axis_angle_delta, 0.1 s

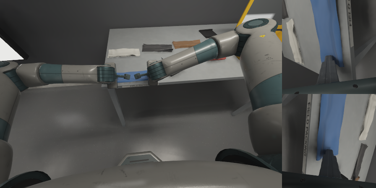R 644 -110 869, 67 0 -74, 74 0 67, 0. L 645 105 869, 67 0 -74, -74 0 -67, 0. Base. Head -6 54. Camera 128 -7 1385, 58 -6 -82, -10 -100 0

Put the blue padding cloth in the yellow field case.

right position: -2.1 0.0 -0.3; rotation: -0.21 -0.93 -0.30 0.6
left position: -2.1 0.0 -0.3; rotation: -0.11 -0.99 0.00 1.0
base: 0.0 0.0 0.0
